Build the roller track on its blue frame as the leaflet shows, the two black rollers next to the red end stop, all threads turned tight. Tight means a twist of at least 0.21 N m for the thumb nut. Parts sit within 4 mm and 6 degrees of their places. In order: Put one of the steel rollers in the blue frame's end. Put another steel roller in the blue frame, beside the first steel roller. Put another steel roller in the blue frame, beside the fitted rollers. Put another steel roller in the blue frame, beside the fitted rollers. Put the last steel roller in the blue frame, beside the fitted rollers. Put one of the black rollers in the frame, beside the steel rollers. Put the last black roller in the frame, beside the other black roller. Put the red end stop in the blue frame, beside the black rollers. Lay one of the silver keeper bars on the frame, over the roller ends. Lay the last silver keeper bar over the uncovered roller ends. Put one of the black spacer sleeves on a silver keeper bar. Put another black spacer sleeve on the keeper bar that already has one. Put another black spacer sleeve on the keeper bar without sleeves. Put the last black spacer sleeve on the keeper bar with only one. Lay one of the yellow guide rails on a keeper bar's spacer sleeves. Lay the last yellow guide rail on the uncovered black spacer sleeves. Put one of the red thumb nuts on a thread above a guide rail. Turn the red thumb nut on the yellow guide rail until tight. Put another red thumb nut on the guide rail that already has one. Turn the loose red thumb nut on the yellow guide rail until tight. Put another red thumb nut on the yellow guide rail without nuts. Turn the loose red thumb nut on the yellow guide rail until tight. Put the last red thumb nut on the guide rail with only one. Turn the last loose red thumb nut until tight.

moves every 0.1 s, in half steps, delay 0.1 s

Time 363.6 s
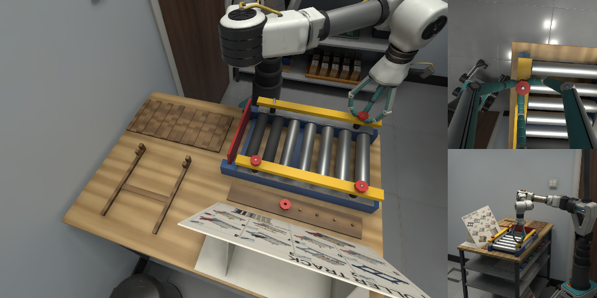C555 R598642375500600500429500429024t500482699i519507700m485506698e506570373

Rt500508498i487496497m509494497
Rt500499500i500500501m499500500
Rt500499500i501500500
Rt500499500i501501500m498500500
Rt500499500i501501499m498501500
Rt500497500i503502500m497502500
Rt500493500i503504500m494505501
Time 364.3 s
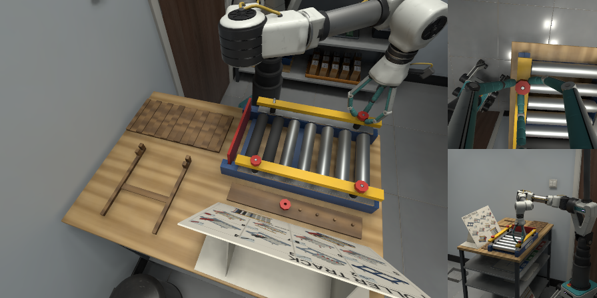C555 R598642375500600500429500430029t500479699i521508700m482506699e506570373

Ri502504500m495505501
Rt500497500m497504501
Ri500502499m499503500
R502486504t500501500
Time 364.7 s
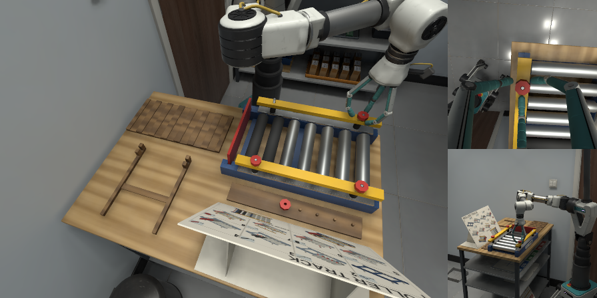C555 R598642375500600500429500430041t500472699i524512700m477512700e506570373

R502472504i500501500
R502450502
R500434502
R500430502
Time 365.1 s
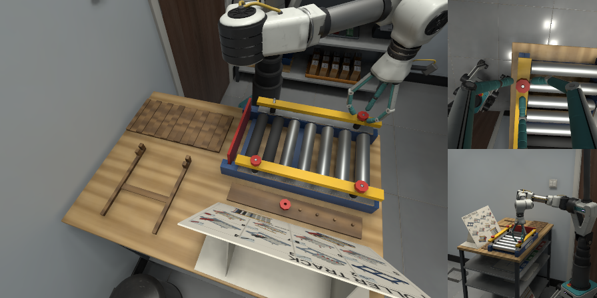C555 R598638375500600500429500430042t500473699i524514700m476514699e506569373

R500436504
R500456504
hold
hold
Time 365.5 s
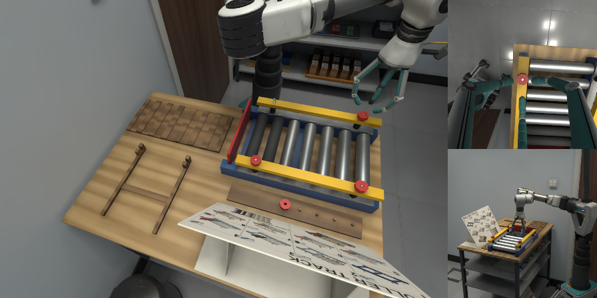C555 R598628375500600500429500430042t500473699i524514700m476514699e507565373

hold
hold
B497505500
B491518500
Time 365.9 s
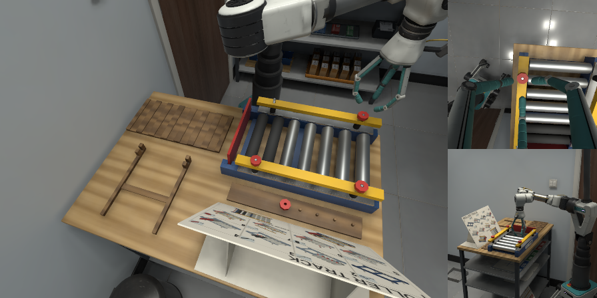C555 R598627375500600500429500430042t500473699i524514700m476514699e507564373

B484533500
R509492515 B478544499
B476547499
B478542500
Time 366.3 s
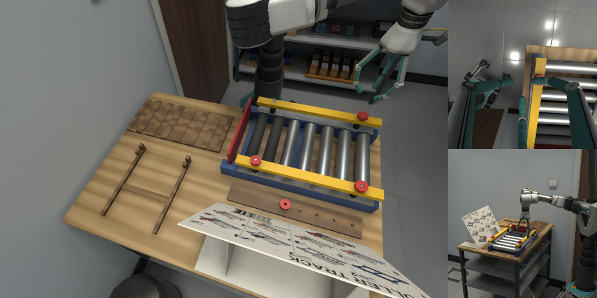C555 R603627389500600500429500430042t500473699i524514700m476514699e513564385

B484530500
B492514500
hold
hold
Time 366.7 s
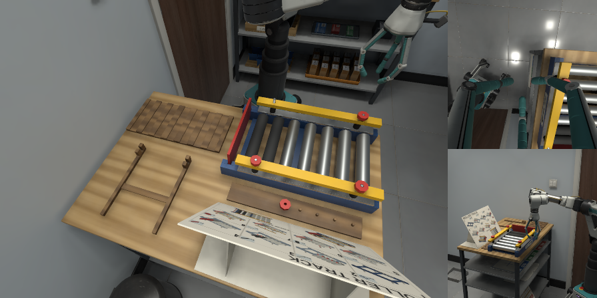C555 R610626402499600499429499430042t500473699i524514700m476514699e517564399

hold
hold
hold
hold
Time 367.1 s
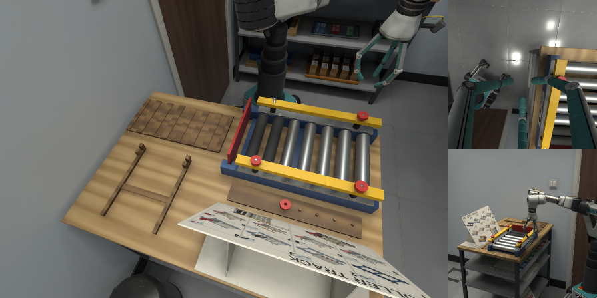C555 R607627399500600500429500430042t500473699i524514700m476514699e516564399

hold
hold
hold
hold
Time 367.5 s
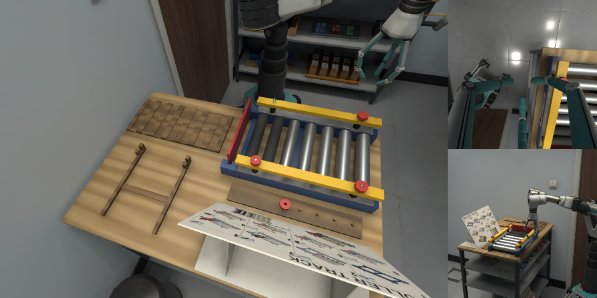C555 R608627400500600500429500430042t500473699i524514700m476514699e517564399

R480498480500504500500
R459500458500506500500
R434500428500512500500
R417502411500514500500
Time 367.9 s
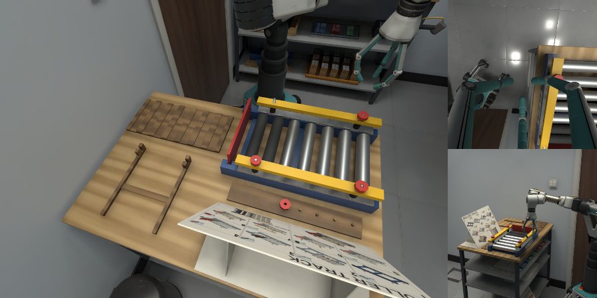C555 R604627396500600500427500431042t500473699i524514700m476514699e515565399

R410502402500516500500
R408502400498514500500e433516514
R408500400498514500500e441512515
R408500400498516502500e446508515
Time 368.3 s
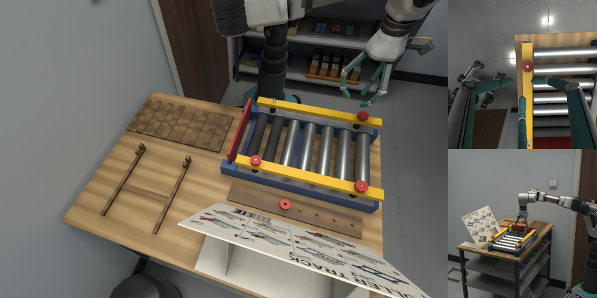C555 R589628378500600500421500438042t500473699i524514700m476514699e502568401

R406500400500516502500
R406502398498516502500
R408502398498516500500
R408502400498516500500
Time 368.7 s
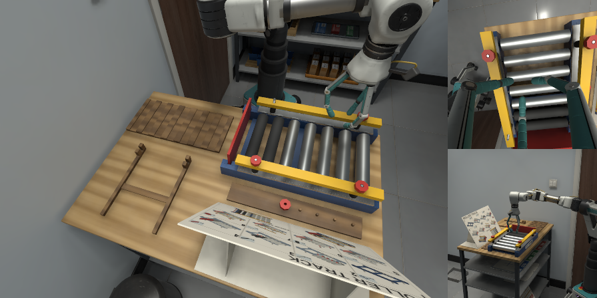C555 R573629360500600501416500446042t500473699i524514700m476514699e494570403

R408500400498516500500
R408500400498516502500e498502500
R408500400498514502500e504500498
R408500400498514502500e512498497
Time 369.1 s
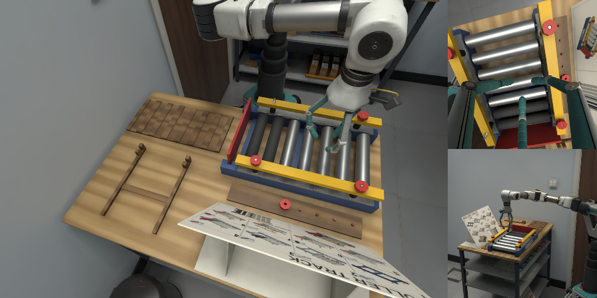C555 R557629342500600501411500454042t500473699i524514700m476514699e491572404

R408502400498516500500e523500492
R408508400498516500500
R415530408498518502500
R427558419498518502500
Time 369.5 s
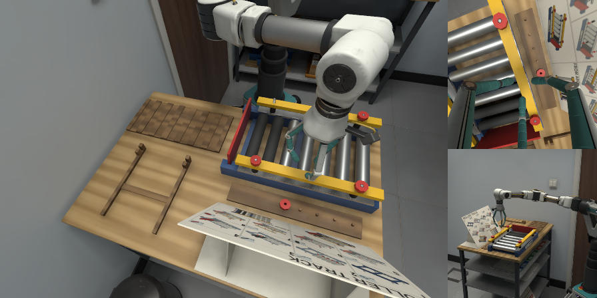C555 R541631324501600501407501463042t500473699i524514700m476514699e494571403

R448590445498518502500
R471610469498518502500
R487604491496514502500
R496584500496512500500e503530494
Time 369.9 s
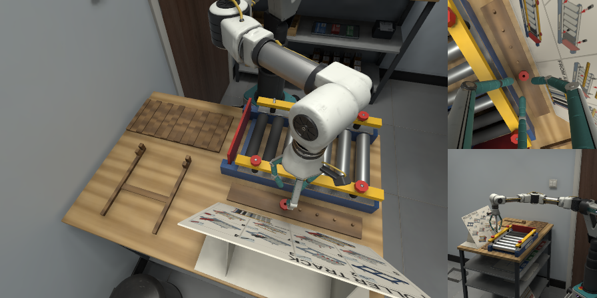C555 R533646314500600501404500473042t500473699i524514700m476514699e500576401

R500548504
R500520504
hold
hold
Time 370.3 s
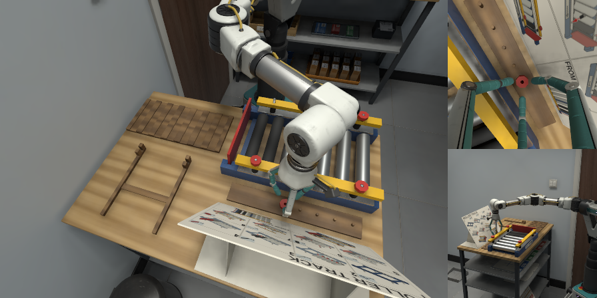C555 R533655314500600500403500477042t500473699i524514700m476514699e498579401

hold
hold
hold
R501496506
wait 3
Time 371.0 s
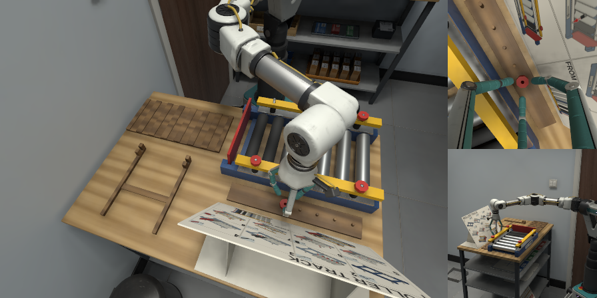C555 R533655314500600500403500477042t500473699i524514700m476514699e498579401

R500512504
R500528504
R500540504
R502540504
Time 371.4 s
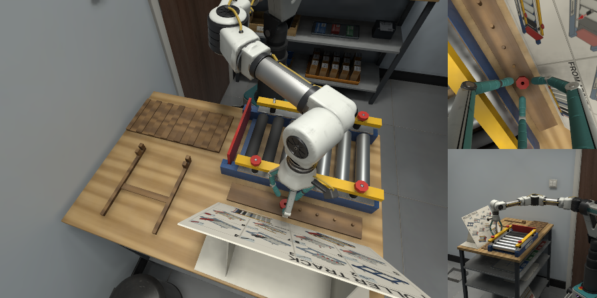C555 R533658314500600500403500477042t500473699i524514700m476514699e498580401

R502532504
R500524504500500502500
R500514504
hold
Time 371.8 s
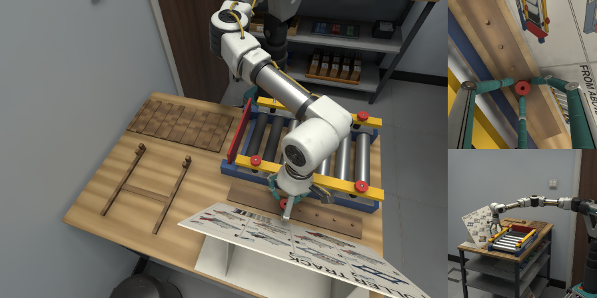C555 R533665314500600500403500477042t500473699i524514700m476514699e499583401

R500498504500500500500
hold
hold
Rt500503500i497499500m502499500
Rt500505500i495498500m504497500
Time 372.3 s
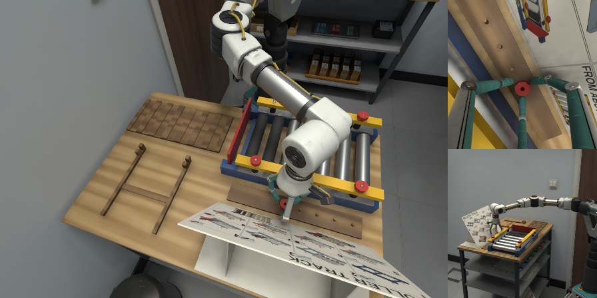C555 R533665314499600500403500477042t500473699i524514700m476514699e499583401

Rt500505500
Rt500505500i495497500m504498500
Rt500505500i496497500m504498500
Rt500505500i495497500m504498500
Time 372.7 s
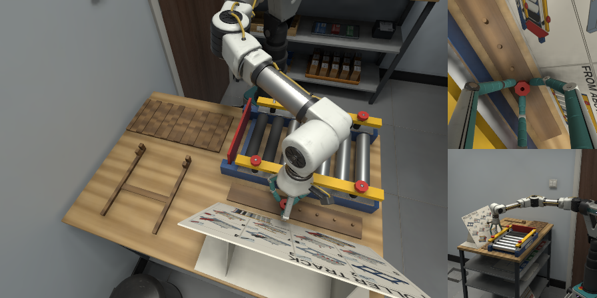C555 R533665314499600500403500477031t500479699i520512700m481511699e499583401

Rt500499500i495497500m501500500
Rt500504499i494496498m505497498
Rt500509497i488493495m512493496
Rt500515495i482490493m518490493
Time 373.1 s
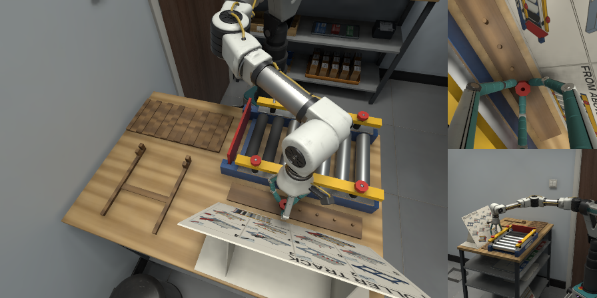C555 R533665314499600500403499477028t500481700i518511700m482510700e499583401

R502492504m518490493
R502474504m518489493
R502450504
R499416506
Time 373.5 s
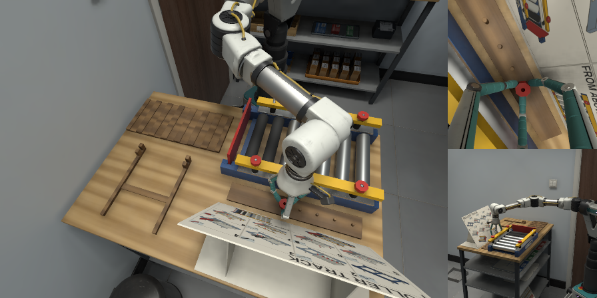C555 R533664314499600500403500477025t500483699i517510699m483510699e499583401

R499394508500496500500e506466501
R501390514500474500500e504462498
R502404522500446500500e496464502
R501424532500410500500
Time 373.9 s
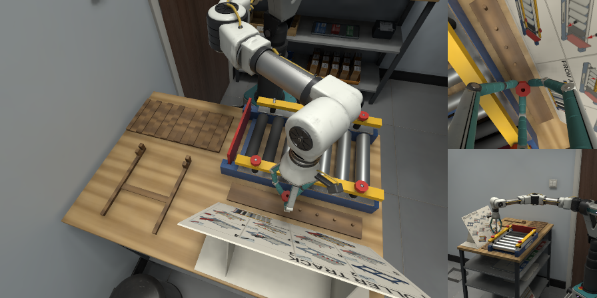C555 R533649314500600500404500473025t500483699i517510699m483510699e498577401

R501440540500384500500
R500450550500368500500
R501460560502362500500
R500468570502360500500e450500522
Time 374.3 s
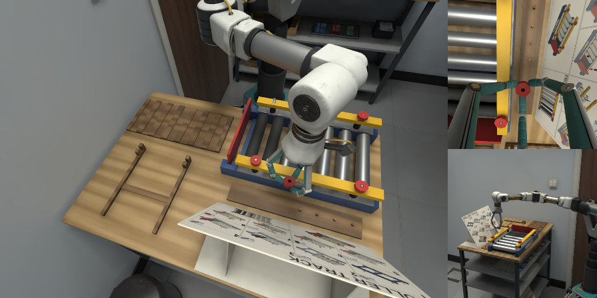C555 R533638320500600499437499422025t500483699i517510699m483510699e492574404

R501474578502360500500e448500524
R501478582502360500500e443506531
R503482585502360500500e445510531
R501484584502360500500e449508530
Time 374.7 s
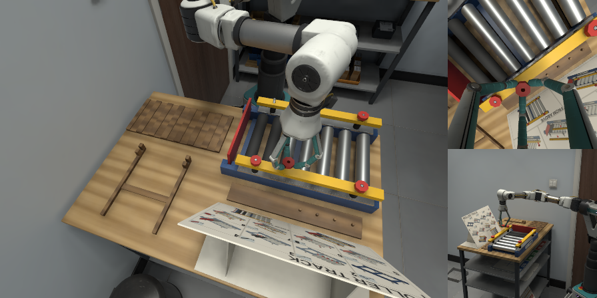C555 R533633332500600499515499401025t500483699i517510699m483510699e481575409

R501484586502360500500
R501482586502360500500
R503482587502362500500
R503482587502362500500
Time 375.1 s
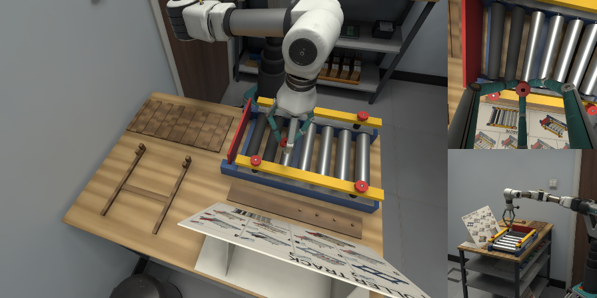C555 R533631346500600499583500445025t500483699i517510699m483510699e472576414

R503482587502360500500
R503482585502360500500
R503484587502360500500
R503482585500360500500
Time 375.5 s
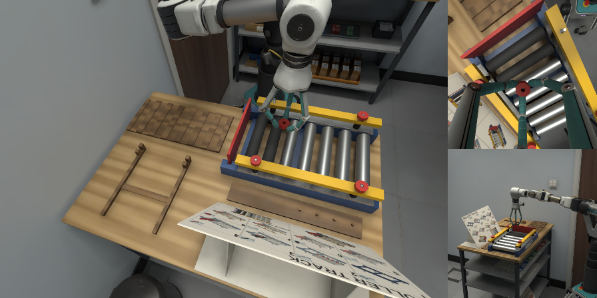C555 R533628361500600500597500525025t500483699i517510699m483510699e465578419

R501482584500360500500
R501482584500360500500
R501484586502360500500
R503484587502360500500
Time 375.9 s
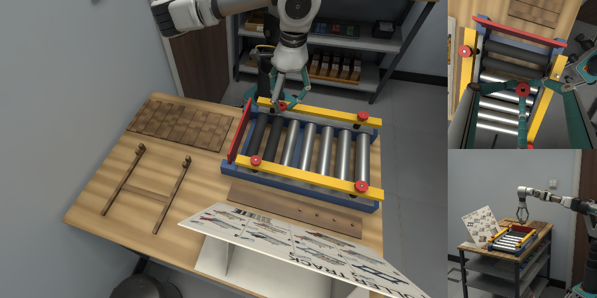C555 R533626375500600499547501588025t500483699i517510699m483510699e460579424

R503484587502360500500
R501486582502362500500e478510522
R501492576500362500500i483492494m518488493
R501508558500370500500
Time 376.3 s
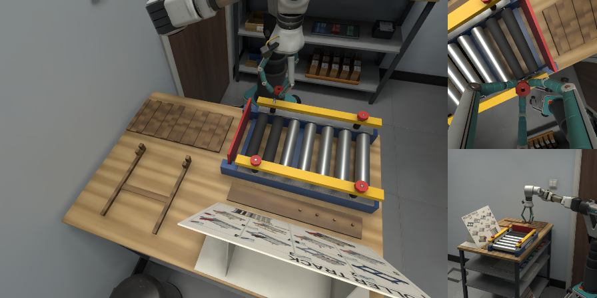C555 R534624389500600500466500594025t500483699i517510699m483510699e456580428

R503522540500382500500
R500522520502420500500
hold
R500502504
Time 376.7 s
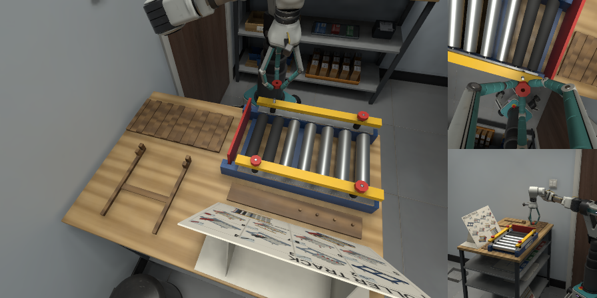C555 R534626397500600500413500550025t500483699i516511699m482510699e453581431

R502498504500498500500
hold
R502500502500498500500t499512496i484490494m518489493
R500516500500490500500
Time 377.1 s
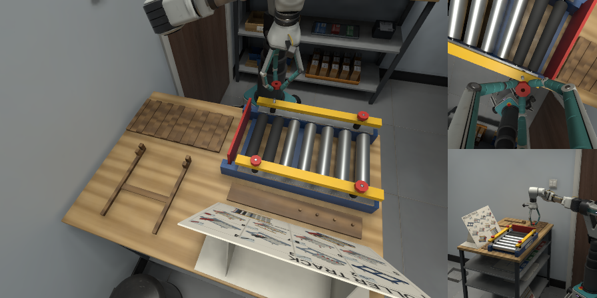C555 R534627397500600500411500545025t500483699i516511699m482510699e453581431

R500534500500482500500
R500548500500476500500
R500550502498476500500
R502544502498484500500
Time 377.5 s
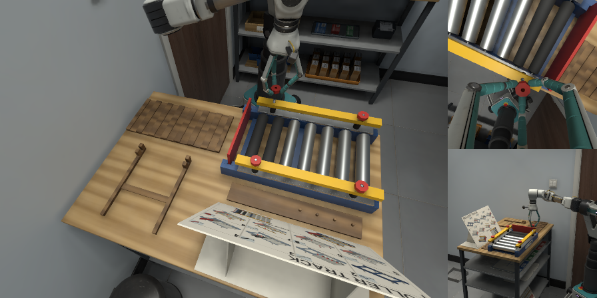C555 R534632397500600501407500538025t500483699i516510699m482510699e452582432

R500536502
R500528502
R500522502
hold
